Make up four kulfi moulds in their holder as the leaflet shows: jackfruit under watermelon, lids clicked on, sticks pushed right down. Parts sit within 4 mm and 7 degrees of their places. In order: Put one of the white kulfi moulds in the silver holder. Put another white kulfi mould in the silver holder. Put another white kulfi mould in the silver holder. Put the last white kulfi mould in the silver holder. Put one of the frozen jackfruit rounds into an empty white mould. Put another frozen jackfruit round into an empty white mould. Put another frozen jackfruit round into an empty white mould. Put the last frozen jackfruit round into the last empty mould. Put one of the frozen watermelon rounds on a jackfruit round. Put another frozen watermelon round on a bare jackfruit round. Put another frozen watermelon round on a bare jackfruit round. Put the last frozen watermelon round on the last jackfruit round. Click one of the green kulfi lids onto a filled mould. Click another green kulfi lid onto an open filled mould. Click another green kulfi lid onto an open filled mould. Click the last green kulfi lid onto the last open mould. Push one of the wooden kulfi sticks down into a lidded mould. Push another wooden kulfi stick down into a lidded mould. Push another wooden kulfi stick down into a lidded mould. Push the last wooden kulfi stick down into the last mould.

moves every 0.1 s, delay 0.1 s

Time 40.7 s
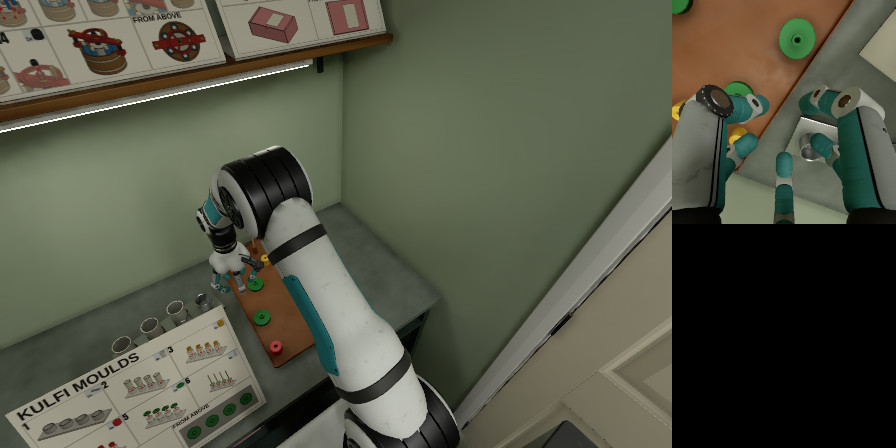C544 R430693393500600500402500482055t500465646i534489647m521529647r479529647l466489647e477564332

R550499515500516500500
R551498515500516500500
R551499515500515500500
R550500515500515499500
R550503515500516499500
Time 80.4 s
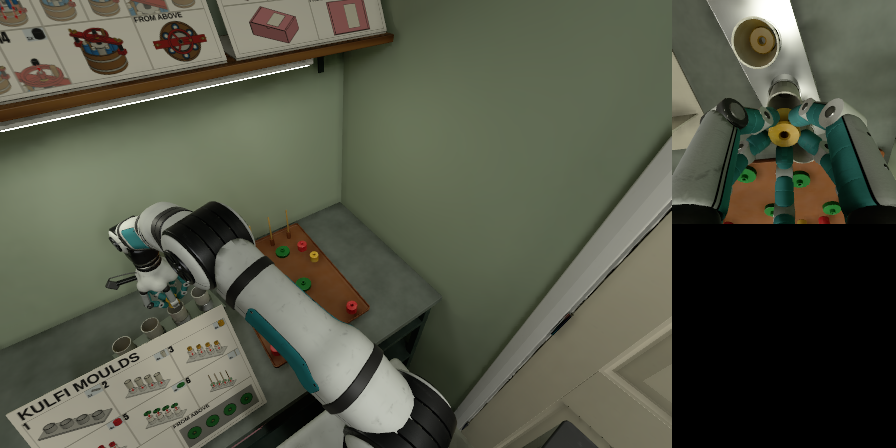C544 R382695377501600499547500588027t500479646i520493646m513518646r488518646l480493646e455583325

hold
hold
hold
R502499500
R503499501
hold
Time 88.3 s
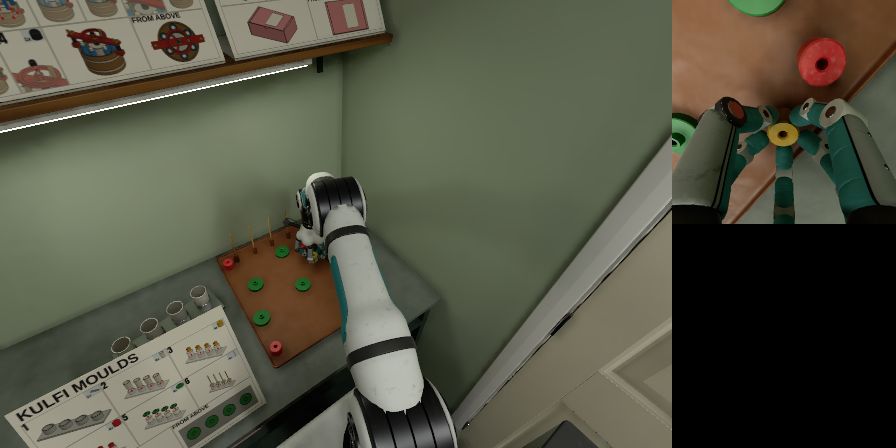C544 R479719440500600500598500521029t500478647i521493646m513518646r487519647l478493647e499595361

Rt500502498i497501498m497497498r502497498l503501498
Rt500504497i494502497m495494496r503495496l505502497
Rm496495497
Ri495501498
Rr502496498
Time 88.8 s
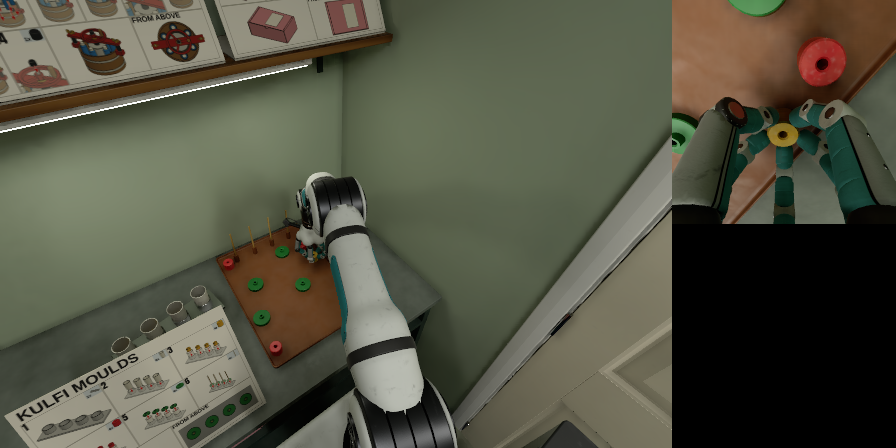C544 R479719440500600500598500521026t500479646i520494646m512517646r488518646l479493646e499595361

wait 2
R500493499
R500486499
R498478498
R494472495
R483470489500499500500
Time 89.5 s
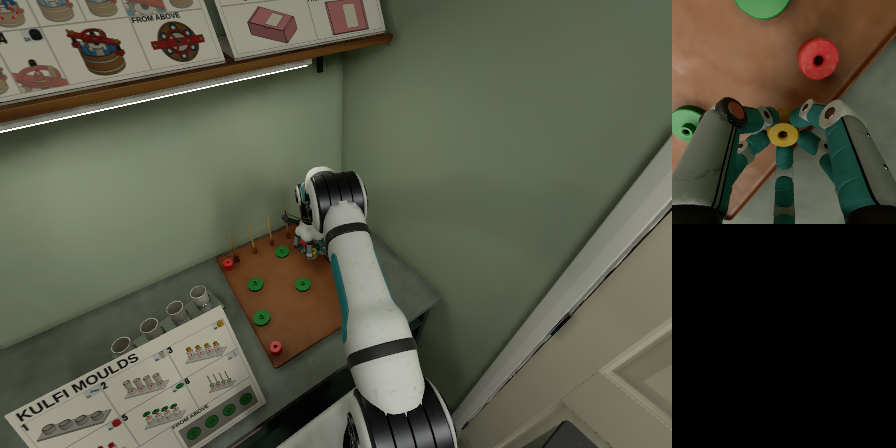C544 R478710440500600500598500521026t500479646i520494646m512517646r488518646l479493646e499589358

R472470483500498500500
R465471479500497500500
R463473477500497500500
R461478476500498500500
R460483476499498500500i494500498m498495498l505503498
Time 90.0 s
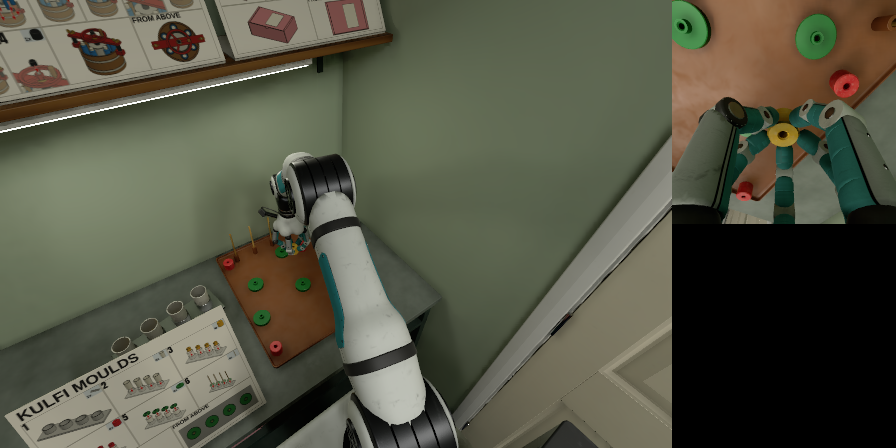C544 R459696429500600500597500525026t500479646i520494646m512517646r488518646l479493646e491577350

R459489475499497500500
R457492475500497500500
R457495474500498500500
R457497474500498500500
R458499474500497501500
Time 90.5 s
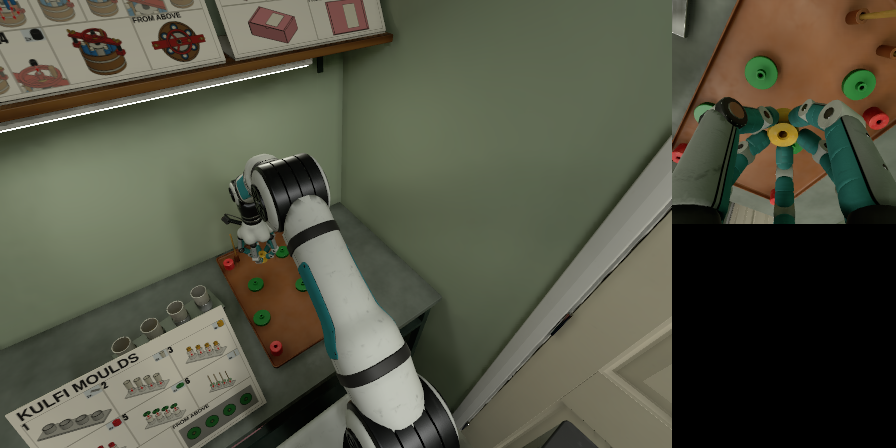C544 R435693415501600500595499530026t500479646i520494646m513516646r488518646l479493646e480574343

R458499474500497501500i495501497m496497498r501496499l505502497
R457499475500498500500
R457500475499498500500
R458502474499497501500
R459503474500497501500t500503499r503495497l506502497
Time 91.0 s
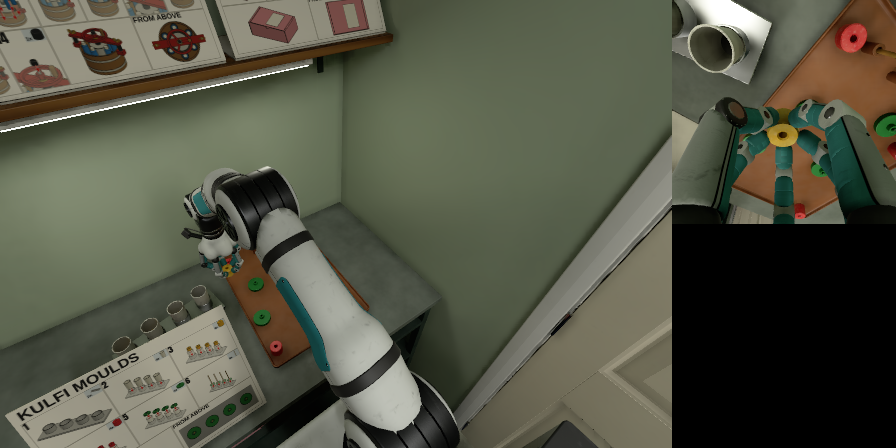C544 R414693403501600500594499534027t500479646i519494645m512517646r487518647l479493646e471576338

R461502476
R465502479500498500500
R475501485
R486500491
R495499496m498496498r502496498
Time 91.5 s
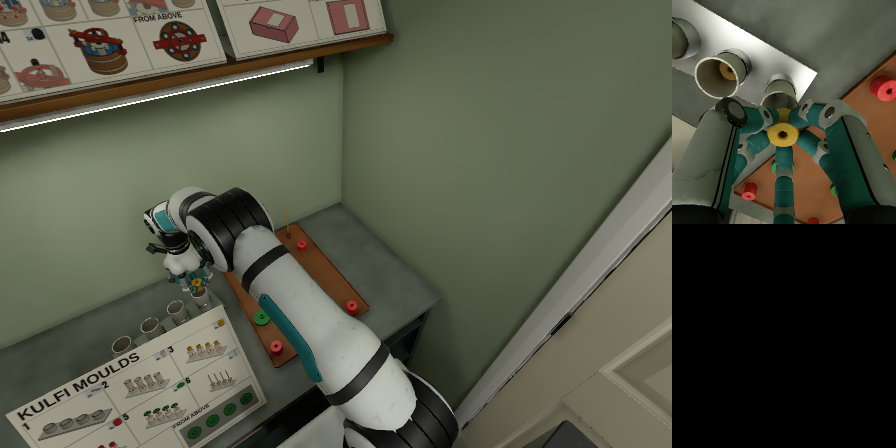C544 R395695392501600500593499537026t500478646i520494645m512517646r487518646l479493646e461582332

R500499499500500501500
hold
hold
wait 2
R503499500
hold
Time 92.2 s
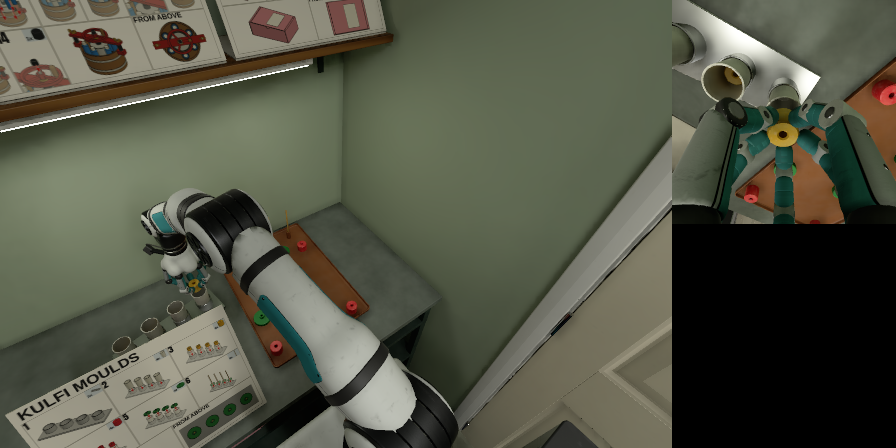C544 R394695392500600500593500537026t500478646i520494645m512516646r487518646l479493646e461582332

hold
hold
R501503500500500501500
R501508500500500502500
R502511500
R502512500
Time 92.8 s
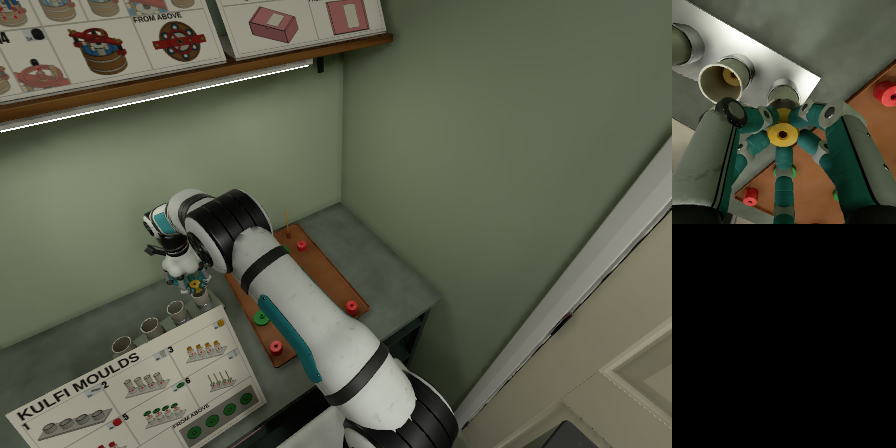C544 R394697392499600500593501537026t500478646i520494645m512516646r487518646l479493646e461583333

R501511499
R501508499i497500499m498497499r501497499l504501498
R501504500t500501500i499500500m499499500r500499500l501500500
Rt500499500i501500500m500501500r500501500l499500500
hold
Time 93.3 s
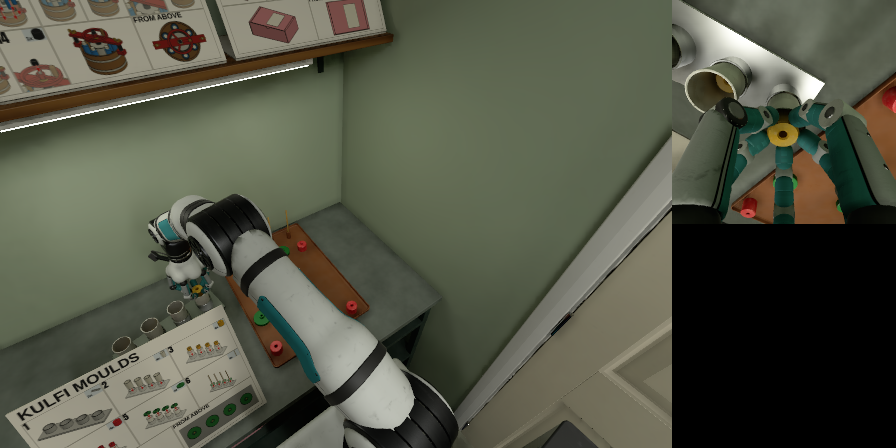C544 R394702392499600500593501537028t500478647i520494646m513517646r487518646l479493646e460586333

Rt500499500m501501500r499501500l499500500
Rt500498500i501499500m501501500l499500500
Rt500495500i505498500m504505500r497504500l495499500
Ri505498501l496499500
hold
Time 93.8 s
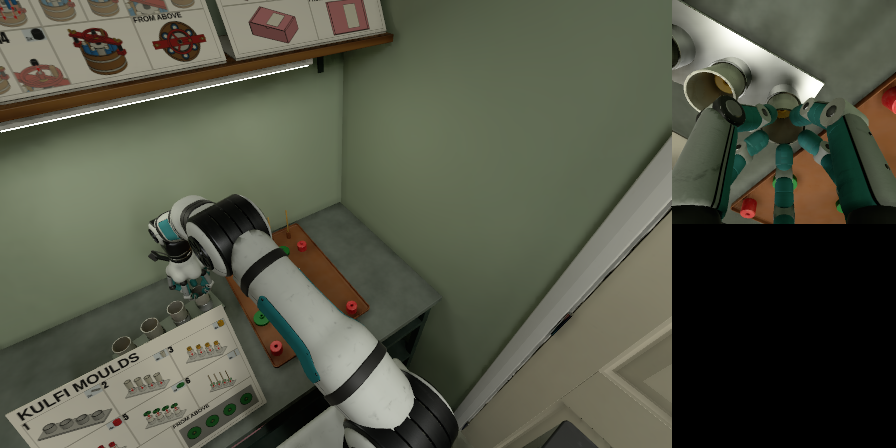C544 R394702392499600500593501537035t500474647i523492646m515520646r485521646l476492646e460586333

Ri502499501
hold
Ri501500500
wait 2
R502493502500498501500t500496500i504499500m502503500r497503500l496499500
R504488507500496500500t500493500i507498500m504506500r495506500l493497500
R506488514500493499500t500490500i510497500m506508500r494508500l490497500
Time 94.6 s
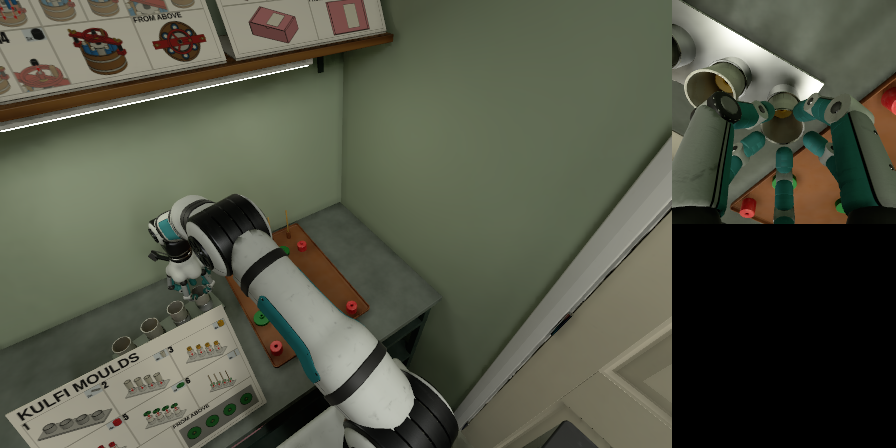C544 R395701392498600500592502539041t500471647i527491647m517523646r484523646l473492646e461585333

R508492520501489499500t500489500i511496500m507509500r493509500l489496500
R509496526501486499500t500489500i511496500m507510500r493509500l489496500
R510497529501483499500t500489500i511496500m507510500r493510500l489496500
R510499530502482499500
R511499530502482499500
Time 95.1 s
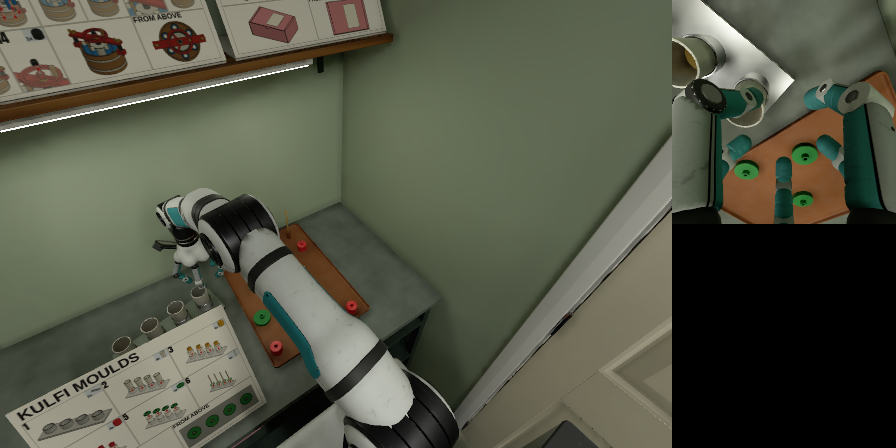C544 R398698404500600501581499558073t500455647i542486647m526536646r474536646l458486646e462590338

R511501529502482498500
R510502529502483498500
R509504527502484499500
R509508524502486499500
R507516517501490499500
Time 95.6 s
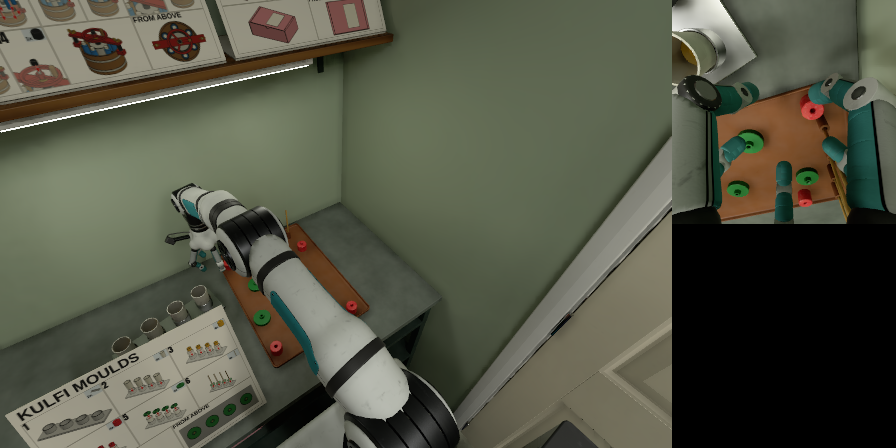C544 R403700422502600505555495583082t500451647i546485647m529540646r471540646l454485646e465604345

R504524510501495500500
R503523505501498500500
R503516501
R502508499
R502501499500500501500
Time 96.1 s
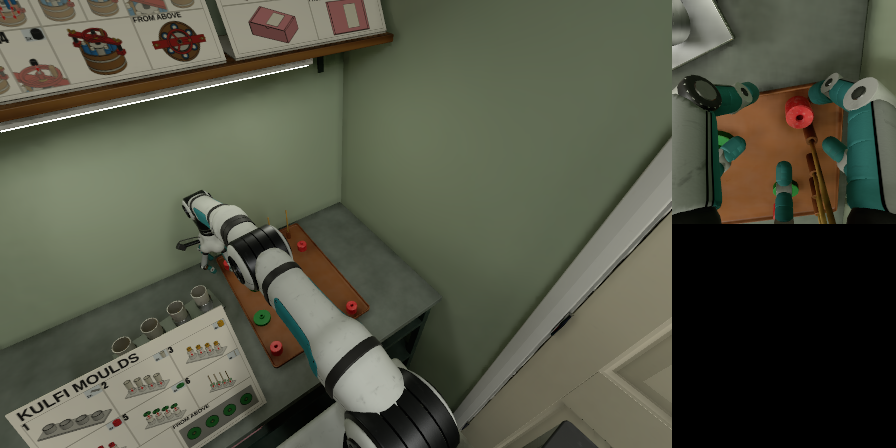C544 R405710426503600506549493587082t500451647i546485647m529540646r471540646l454485646e465615347

hold
hold
R501504500
R502508501
R503514501500501500500
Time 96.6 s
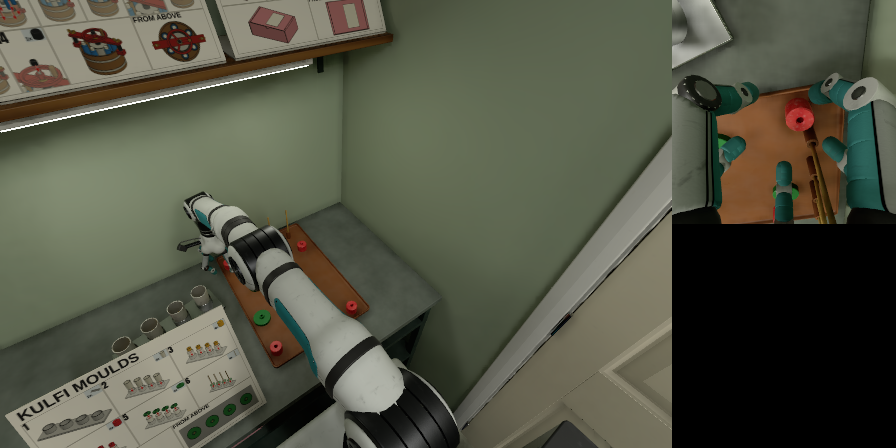C544 R405711426502600506549494587082t500451647i546485647m529540646r471540646l454485646e465616347

R502517501
R502516500
R502510500501500500500
R502504499
hold
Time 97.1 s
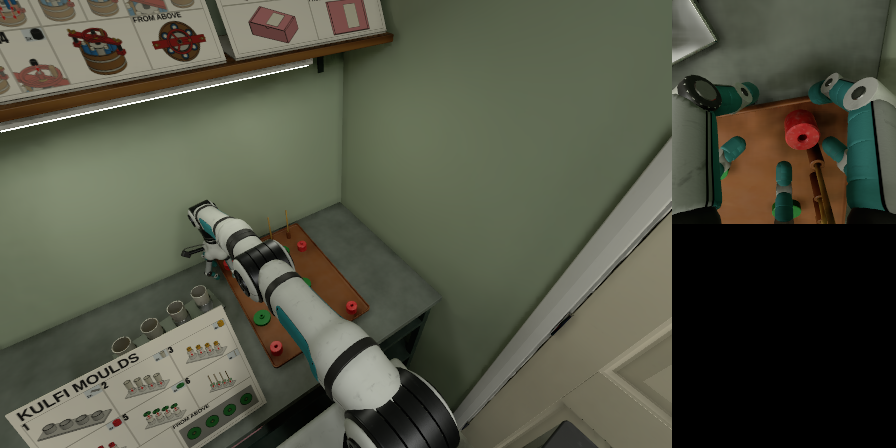C544 R405719427503600506550493587082t500451647i546485647m529540646r471540646l454485646e465625347

hold
Rt500502500i498501500m499499500r501499500l501501500
Rt500505500i495502500m497496500r503496500l504502500
Rt500508500i492503500m495493500r505493500l508503500
Rt500510500i490503500m494492500r506492500l510503500
Rt500511500i489503500m493491500r506491500l511503500
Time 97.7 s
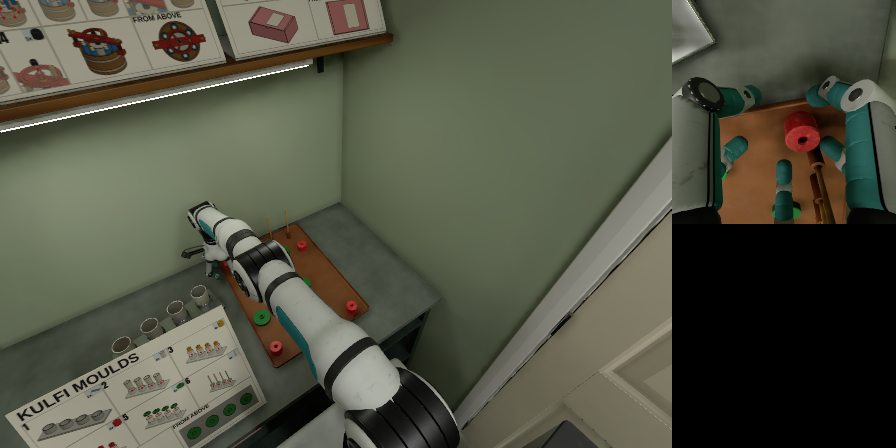C544 R405719427503600506550493587070t500457647i541487647m526535646r474535646l459487646e465625347

Rt500511500i489503500m493491500r506491500l511503500
Rt500511500i489504500m493491500r507491500l511504500
Rt500511500i489504500m493491500r507491500l511504500
Rt500508500i490504500m493490500r507491500l511504500
Rt500505500i495502500m497496500r503496500l505501500
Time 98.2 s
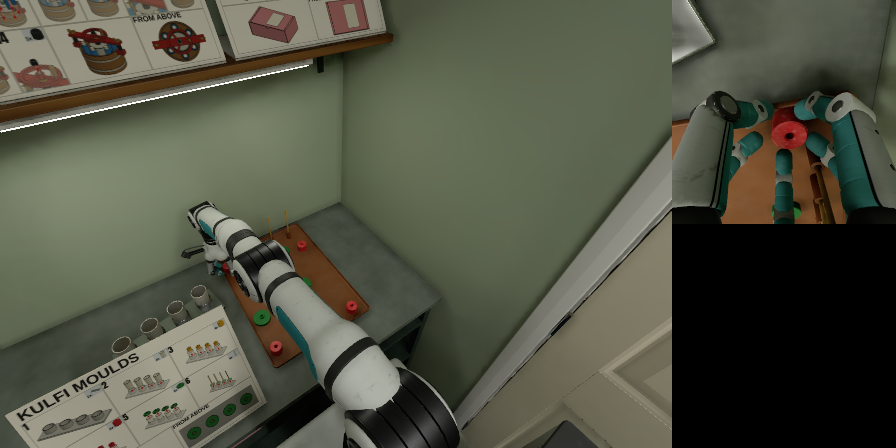C544 R405719427503600506550493587041t500473647i526491647m517524647r483524647l473491647e465625347

Rt500504500i496501500m497496500r503496500l505501500
Rt500503499i495501498m498496498r502497499l504501498
Rt500504497i492502496m496493496r504494497l507503496
Ri493503496
hold
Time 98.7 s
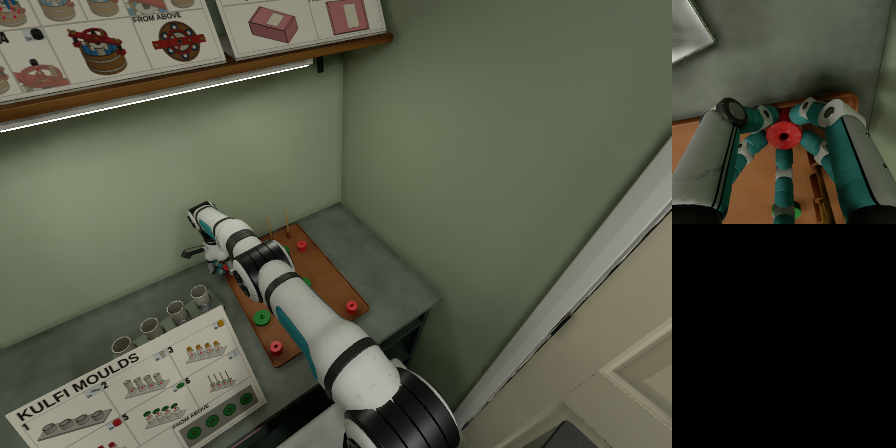C544 R405719427503600506550493587030t500478647i521492647m514519647r486520647l478492647e465625347

Ri495504497m496495497
Rt500503499
hold
hold
hold
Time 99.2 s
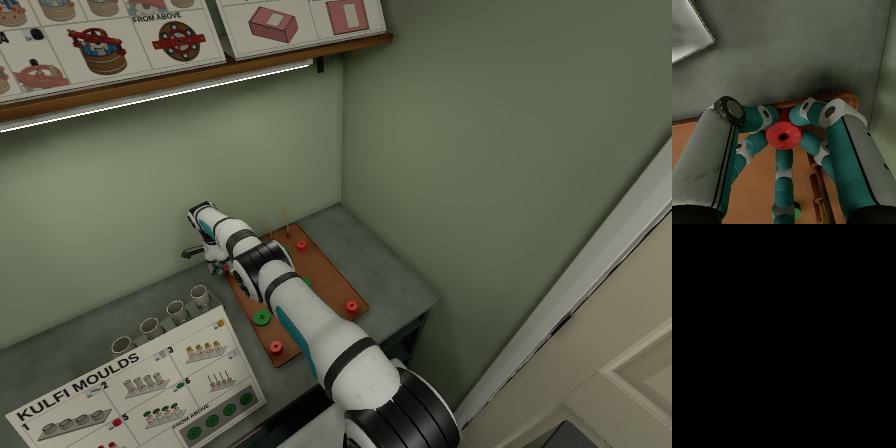C544 R405719427503600506550493587030t500478646i521493646m513519646r486519647l478492646e465625347

hold
Rl505504498
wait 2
R502492499
R502484498
R500475495
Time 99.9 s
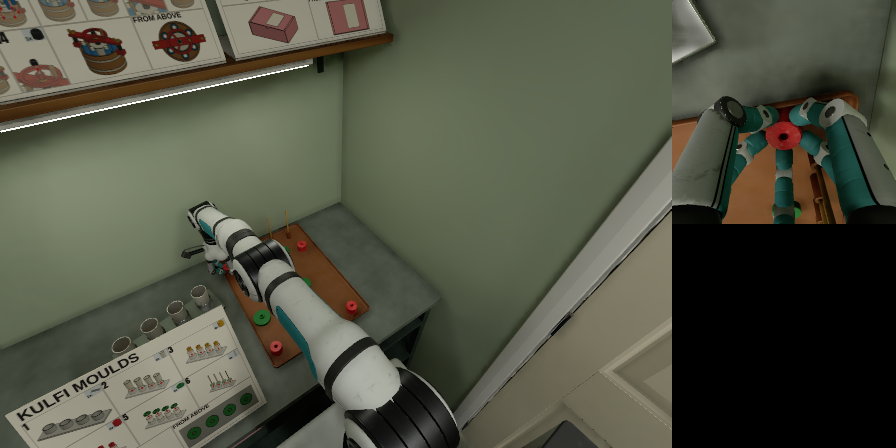C544 R405719427503600506550493587030t500478646i521493646m513519646r486519647l478493647e465624347

R496470490
R489467480499499500500
R483468470
R479470463499499500500
R478473461499498500500
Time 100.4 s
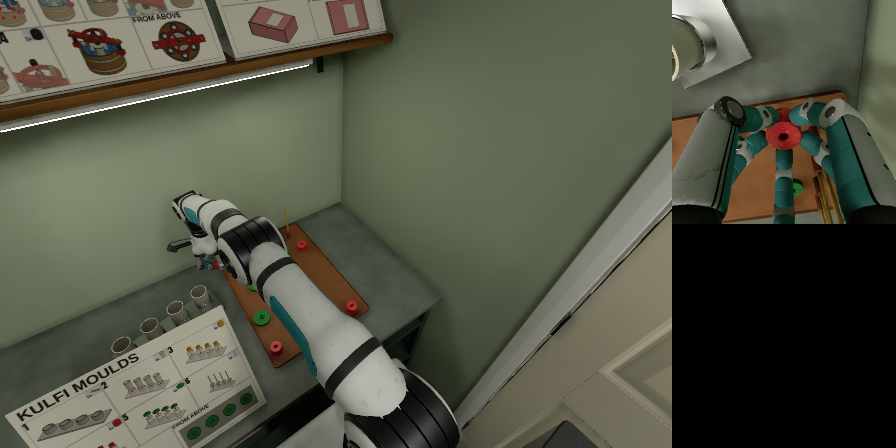C544 R399702416502600506549494587030t500478646i521493646m513519646r486519647l478493647e461600341

R476478459
R475484458499499500500m498494498r503494496l506504497
R474490456499499500500
R474493455499498500500
R473496455
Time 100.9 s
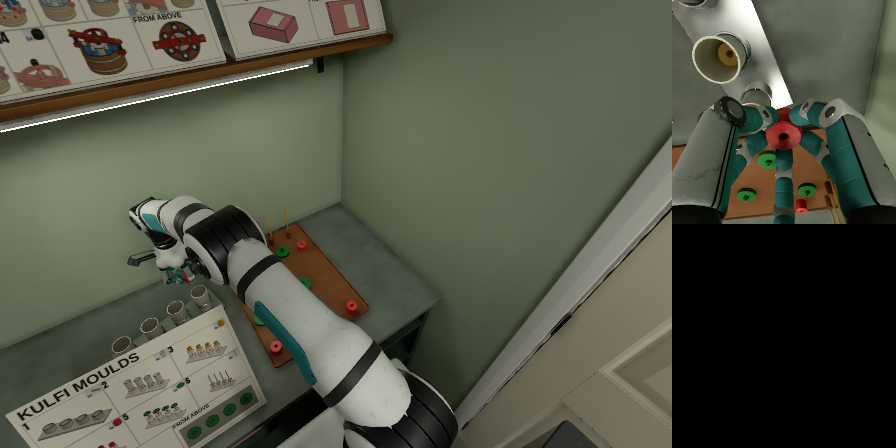C544 R386693396502600505547494588030t500478646i521493646m514519647r486519646l478493647e457591332

R473498456499499500500
R474499456499499500500m496495497l507501497
R474499456499498500500
R474500455
R474501455499499501500r504496498l507499497
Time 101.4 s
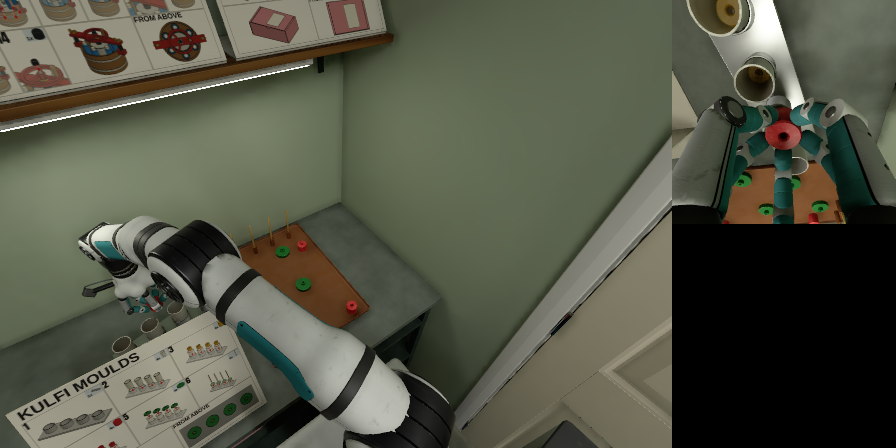C544 R369693369503600504543495590030t500477646i522494647m513519646r486518645l477495646e448589319

R475502458499499501500
R478502463
R485502473500499500500
R491500484
R497499493
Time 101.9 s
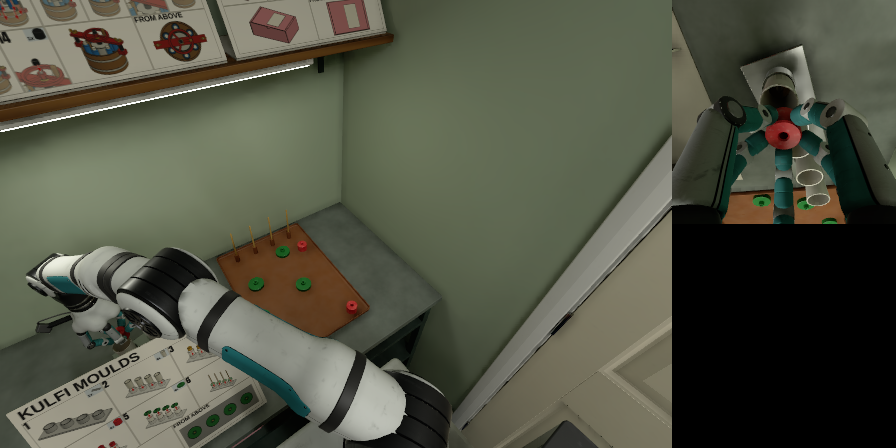C543 R357694351503600504542496591030t500477646i522494647m513519646r486518645l478493646e443593312

R500499497
hold
Ri494501497r504497498l507500497
R502499500499500501500
R502502501498500502500
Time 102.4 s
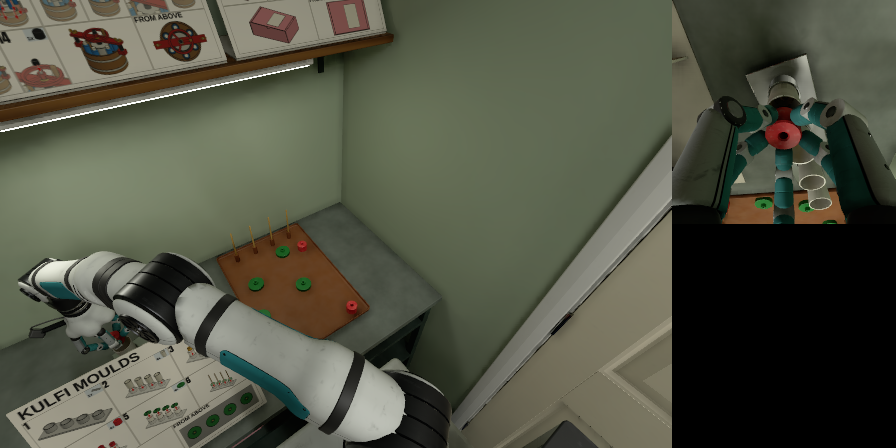C544 R356695349502600503542497591030t500477646i522493646m513519646r487519645l478493646e443593311

R502505502497500502500
R502510501497500502500
R501513500i494503498m498495498r502496499
R501512500499500501500l506504498
R502509500t500503499i496502498m498496498r501496499l504503498
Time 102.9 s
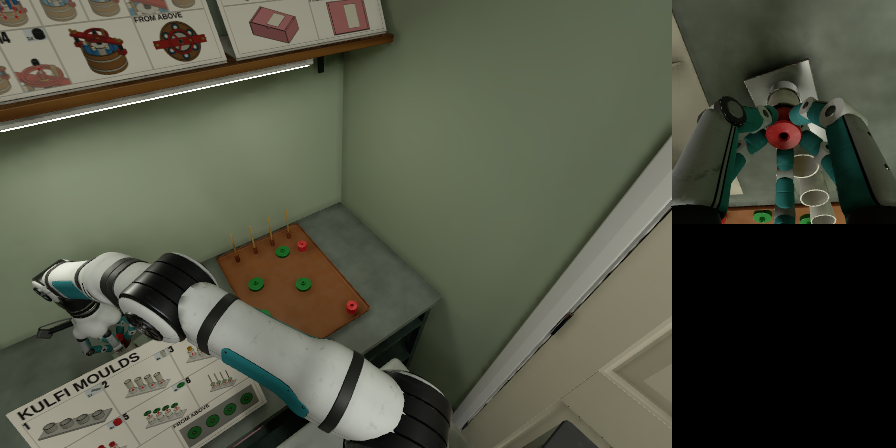C544 R356701350499600499542501591030t500477646i521493647m513519646r487520646l479491646e443596313

R502504500t500501500i499501499m499499499r501499499l501501499
Rt500499500i501500500m499500500r501500499l500499500
Rt500499500m500501500r500500499l499499500
Rt500499500i501500500r500501500
Rt500498500i501499500m501501500r499501500l499500500
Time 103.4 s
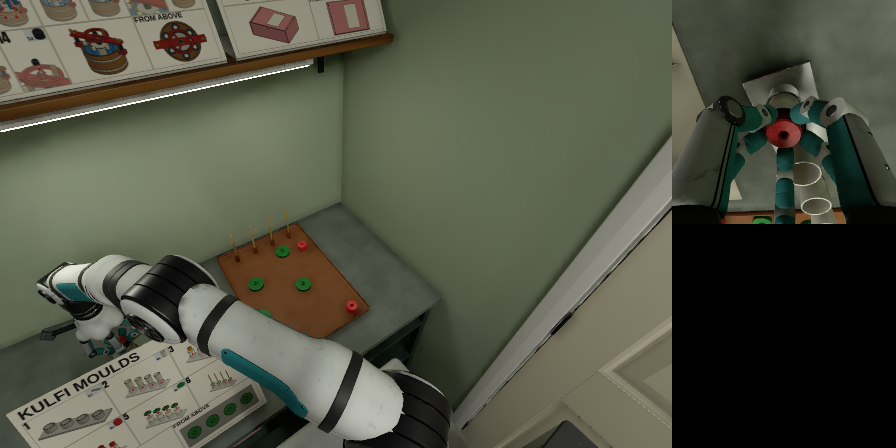C544 R356702350499600499542501591032t500476647i523492647m513520647r487520646l478490646e443597313

R502499500t500496500i504499500m503503500r497503500l496500500
Rt500495500i505499500m504504500r496504500l495500500
Rm503503500r497503501l495500500
hold
Rt500499500
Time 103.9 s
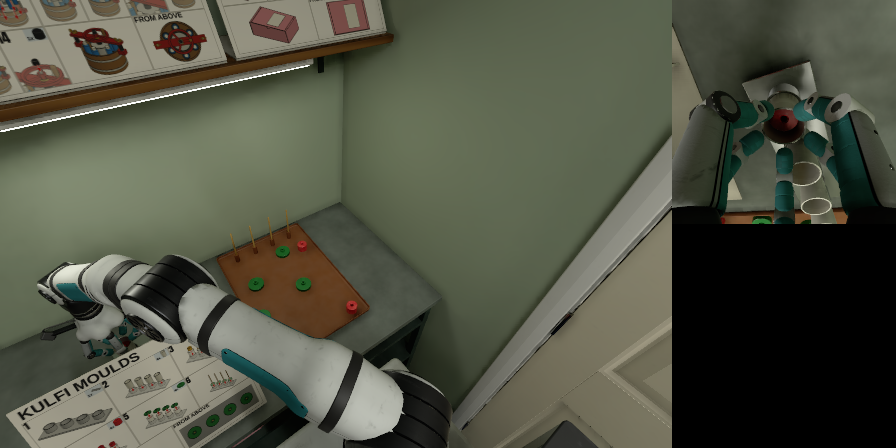C544 R356702350499600499542501591043t500470647i528491647m517524647r483525647l472491646e443597313

hold
Rl500501500
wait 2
R504494503500501500500
R509490508500502500500
R518490520500505500500
R527492530500508500500
R532492537500510500500
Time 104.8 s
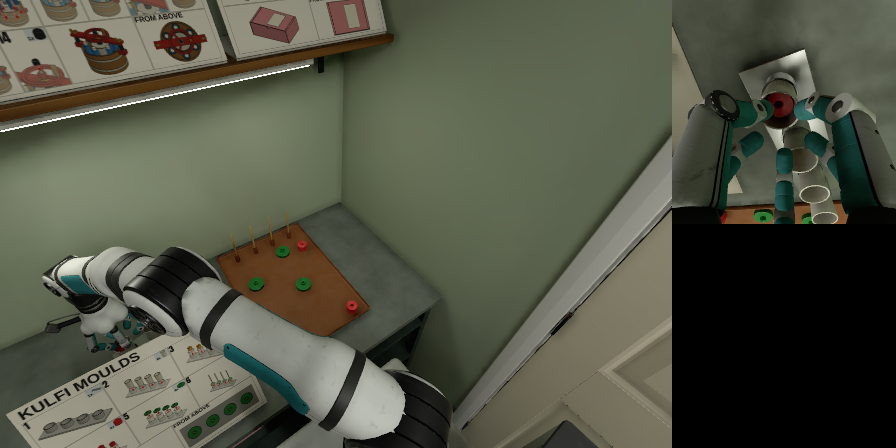C543 R361699356499600499547501588043t500470647i528491647m517524647r483524647l472491646e446591317

R535492538500510500500
R539493536500511500500
R543493531500512499500
R547494524500512499500
R550496517500512500500
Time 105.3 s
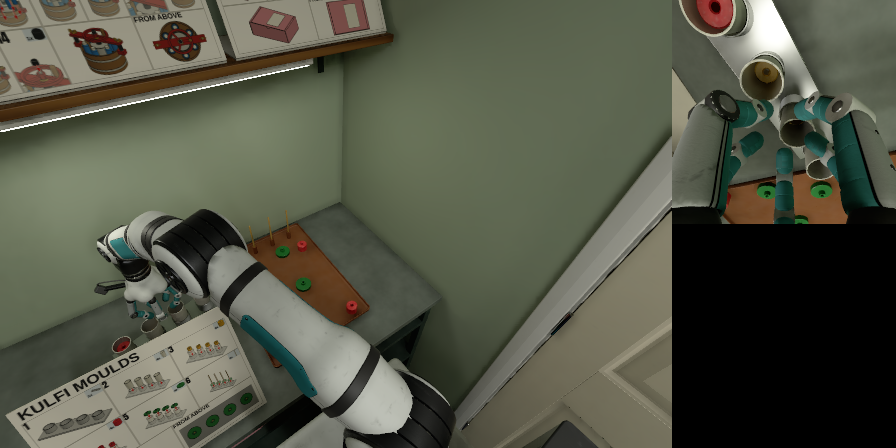C544 R382696375499600499564501576043t500470647i528491647m517524647r483524647l472491646e457581325

R552497511500512500500
R554498507500512499500
R554498504500512499500
R554499503500512499500
R554499503500512499500
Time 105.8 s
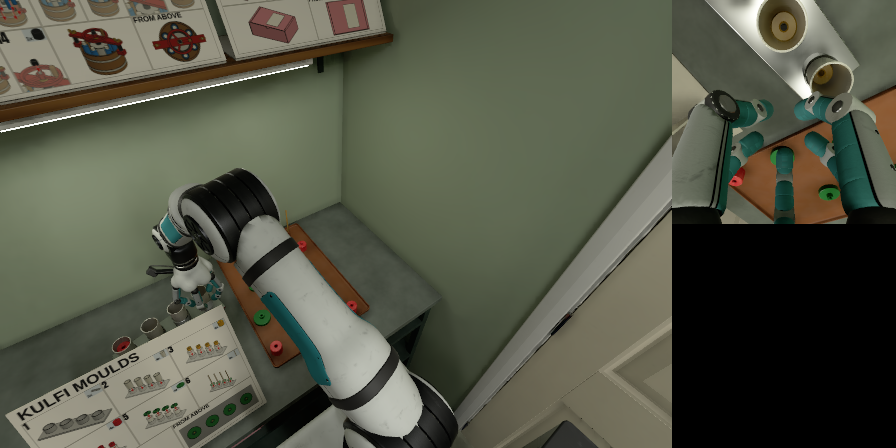C544 R410695380499600499580501560043t500470647i528491647m517524647r483524647l472491646e470566327

R554499502500512499500
R554500500500512499500
R553501495500512499500
R548505484500511500500
R542509472500511500500
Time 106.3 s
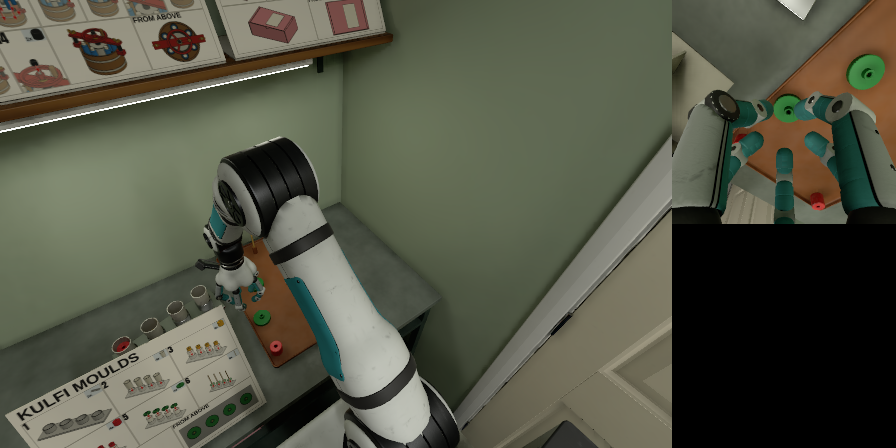C544 R439696379499600499592501540043t500470647i528491647m517524647r483524647l472491646e483556326

R535513463500510499500
R528515459500508499500
R522517460500507499500
R518519465500506500500
R512518477500504500500
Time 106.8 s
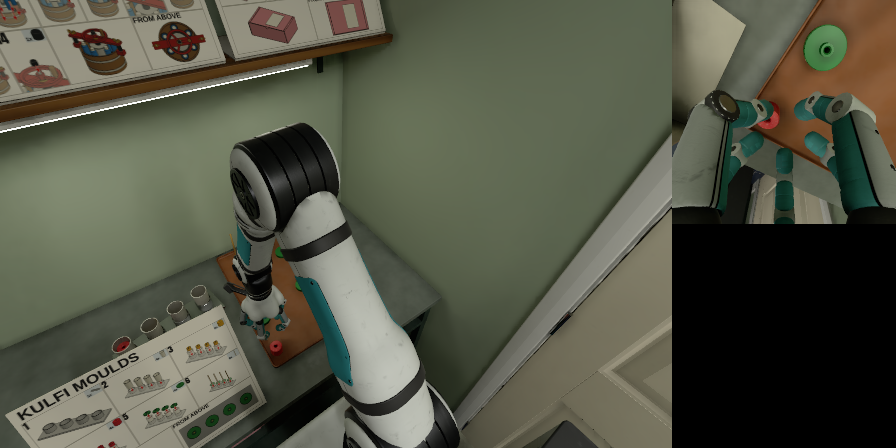C544 R454704359500600500597500524043t500470647i528491647m517524647r483524647l472491646e485552322

R507514490
R503508498
R501502500
hold
hold
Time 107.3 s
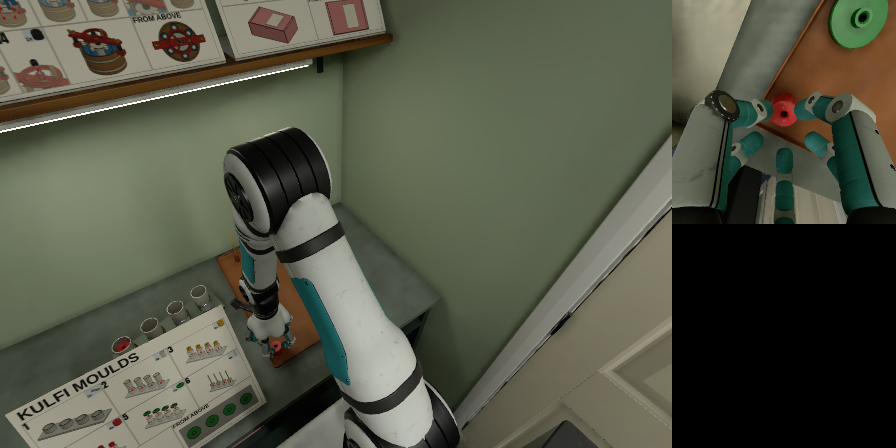C544 R457710355500600499598500522043t500470647i528491647m517524647r483524647l472491646e483554324

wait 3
R501500501
hold
R501499500
hold
hold
R501503499
R501508499
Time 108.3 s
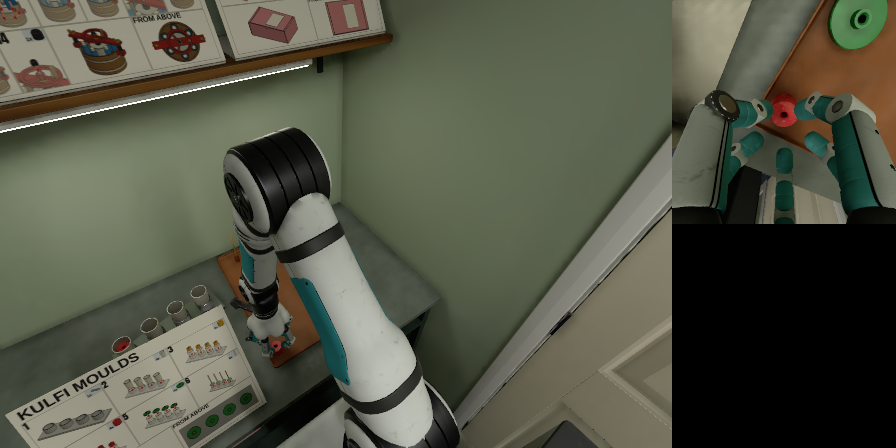C544 R456710355500600499598500522043t500470647i528491647m517524647r483524647l472491646e483554324

R501515500
R501518500
R502516499
R502510499
R501504500
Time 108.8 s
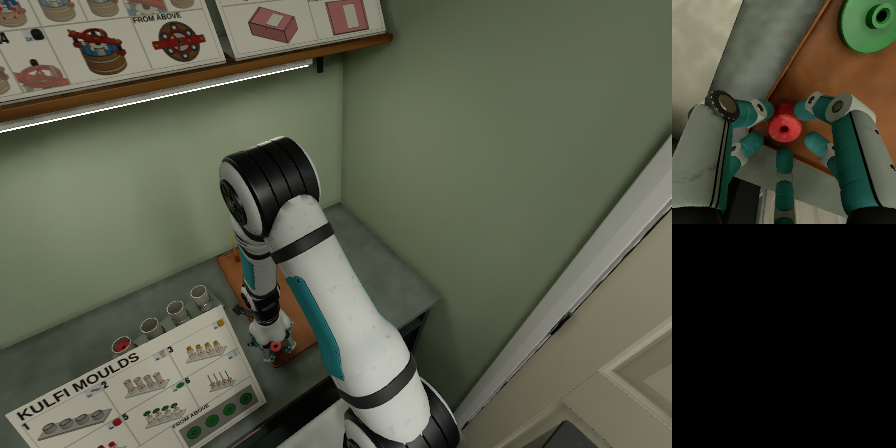C544 R457718355500600499598500522043t500470647i528491647m517524647r483524647l472491646e479560329

hold
hold
Rt500502500i498501500m499498500r501498500l501500500
Rt500505500i495502500m497496500r503495500l504501500
Rt500505500m497496500
Rt500505500i495501500m497496500r503495500l504501500
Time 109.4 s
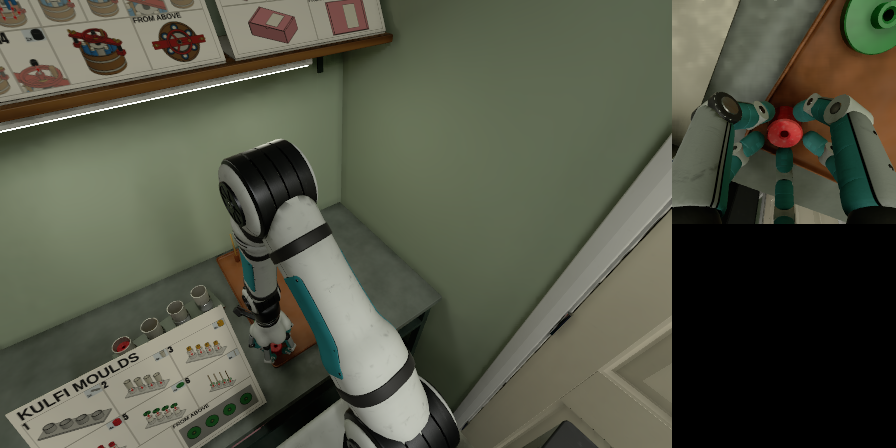C544 R456719355500600499598500522035t500474647i524492647m515521647r485521647l475492647e479560329

Rt500505500i495501500m497495500r503495500l505501500
Rl505502500
Rt500502499i497501499m498498499r502497498l502501499
Rt500505497i493503496m495494496r505493496l506502497
Rr505494496
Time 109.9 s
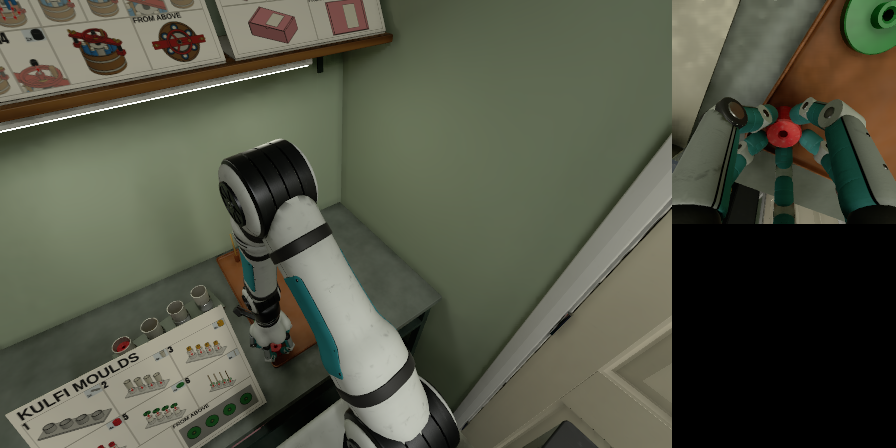C544 R456719355500600499598500522031t500477647i522493647m514519647r486519647l477493647e479560329

Ri494502497m496495497
Rm497495497l506501497
hold
hold
R501493500
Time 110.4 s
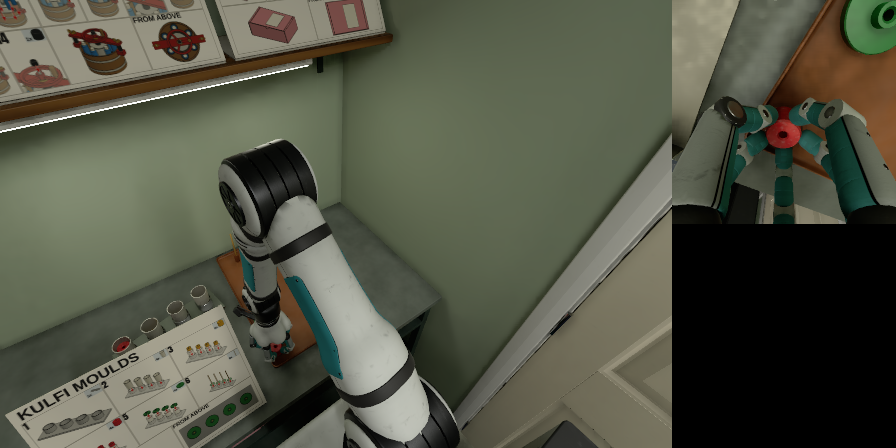C544 R456719355500600499598500522030t500477647i521493647m513518646r486518647l477493646e479560329

R501486500
R500479502
R497474506500499500500
R489473517500498500500
R480475528500496500500
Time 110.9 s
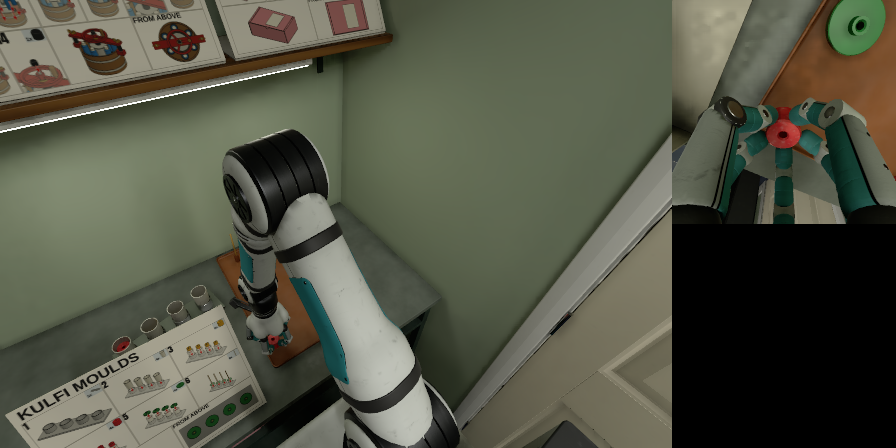C543 R454708359500600500597500523030t500477647i521493647m513518646r486518647l477493646e483554324

R476476535500495500500
R474476536500496500500
R470477532500495500500i495503498m496496498l506500498
R464479526500494500500
R457484515500494500500
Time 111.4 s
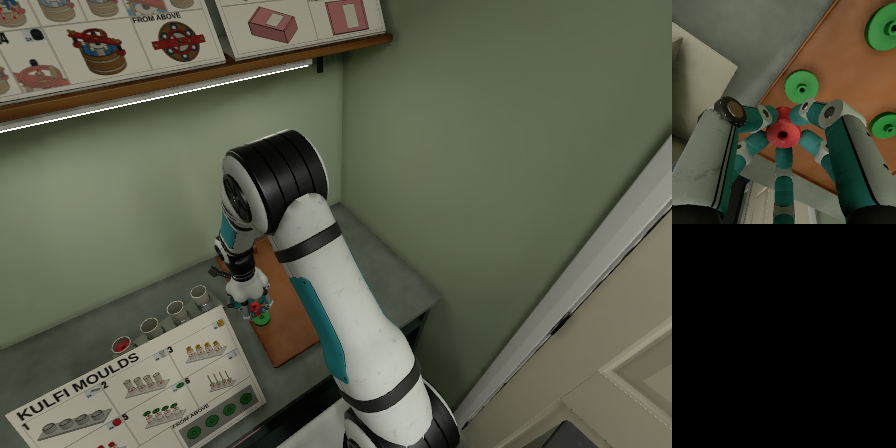C544 R439697375500600499595500531030t500477647i521493647m513519647r486518647l477493646e482555325

R453489505500495500500
R451493497500495500500
R451496491500495501500
R452498487500495501500
R452499486500495501500
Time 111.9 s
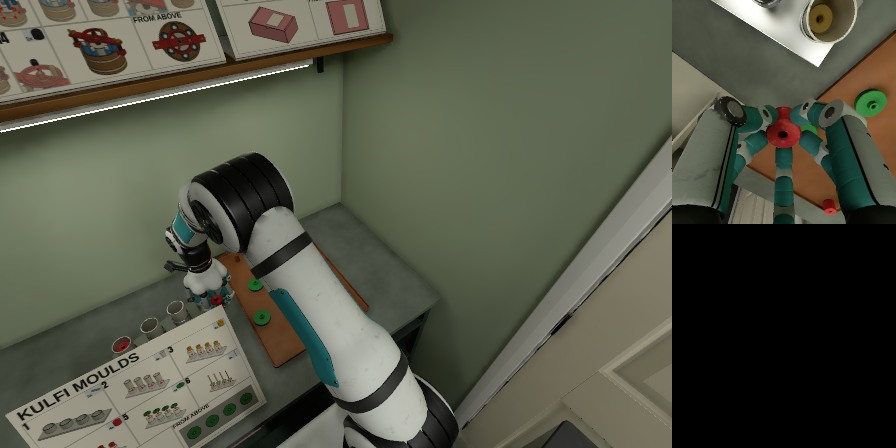C544 R410692374501600499591499542030t500477647i522493647m513519647r487518647l478492646e469564324

R452500486500495501500
R452500487500496501500i494502497m498494498
R452501487500496500500
R452501488500495500500
R455502489500495501500
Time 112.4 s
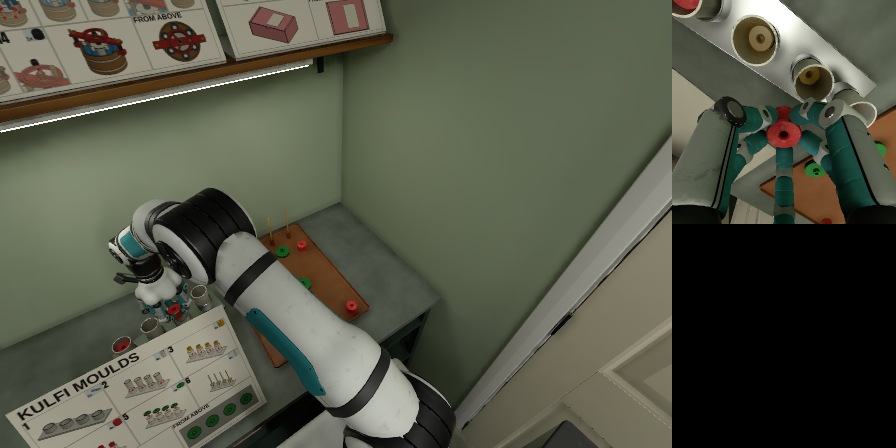C544 R383693367502600499587499550030t500477646i522493647m513519647r487519647l478491646e456577321

R460502490500496501500t500504498m498494497r503494497l504503498
R472501492500497501500
R483500495
R493499498
hold
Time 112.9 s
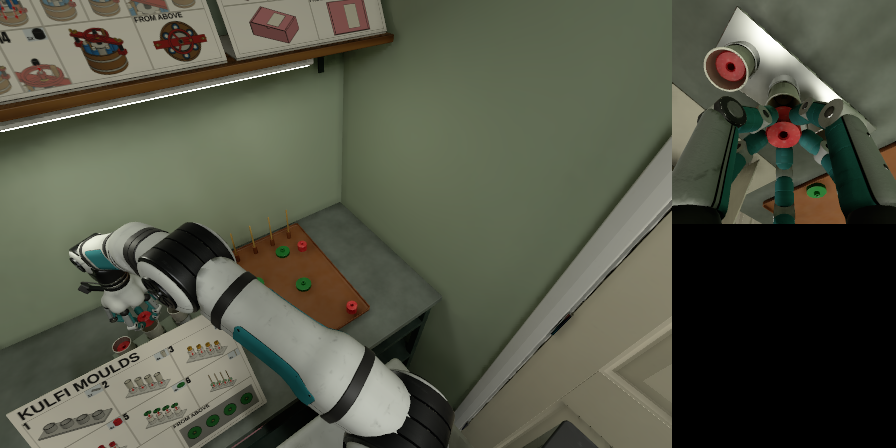C544 R369694364501600499584499554030t500477646i521493647m514518647r487519647l478492646e449587319

hold
Ri494503497l504504498
R502500500
R502504500
R501508500501500500500
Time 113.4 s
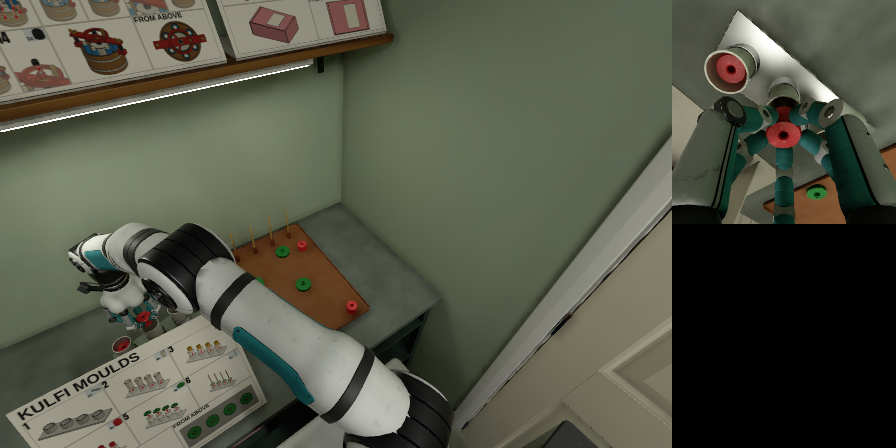C544 R369695364501600499585500553030t500477646i521493647m514518647r487519647l477493646e449588319

R501511500
R501512499
R502511499i494504497m496495497l506501497
R502509500t500503499i496503498m497497498r503495498l505500498
R502504500t500501499i498501499m499499499r501499499l502500499
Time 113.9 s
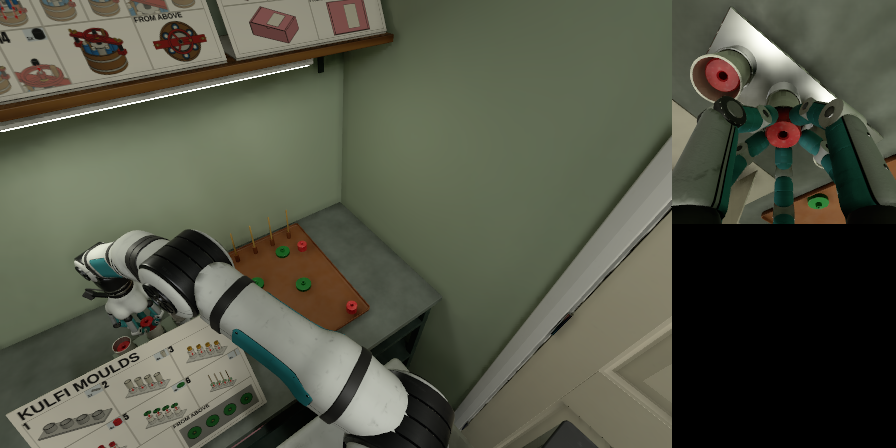C544 R369702364501600500585499553030t500477646i521493647m513519646r486518647l477494646e448591320

R501500500t500500499i500499500m501500500r500501500l499500500
Rt500499500i500499500m501500500
Ri501499500m501500500r500501500l499500500
Rt500499500m501501500r500501500l499499500
Rt500497500i503499500m502503500r498503500l497499500
